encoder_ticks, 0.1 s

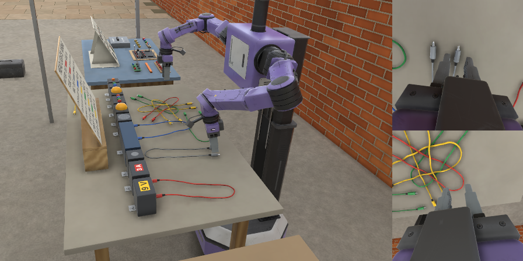R joints 136 87 39 129 -60 -102 71, 382 -340 945, 0 0 -100, 3 -100 0, 30. L joints 100 71 54 135 -72 -89 -101, 302 248 845, -18 3 -98, 18 98 0, 30. Torso joints 762. Base. Camera 744 1380 1569, -27 -84 -47, -96 28 5
3594,3041,2492,3514,1364,888,2852,30,3184,2853,2657,3581,1224,1034,903,30,762,0,0,2048

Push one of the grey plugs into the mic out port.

3595,3043,2492,3515,1364,887,2852,30,3146,2828,2642,3555,1161,1091,902,30,762,0,0,2048
